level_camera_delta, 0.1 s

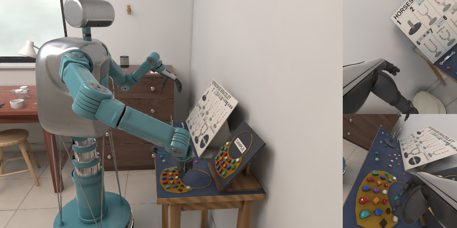R 58 546 778, 0 100 1, 43 -1 90, 1, tips 18 34 106, 18 57 108, 7 44 65. L 1 422 1495, 0 100 0, -100 0 -8, 96, tips 15 12 123, 21 -106 124, 4 -106 125. Base. Camera 581, 1 36 93, 100 -2 0

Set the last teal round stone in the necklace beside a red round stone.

R496515480500501500499t500506497i501495497m500500499 L500501500 B500500500
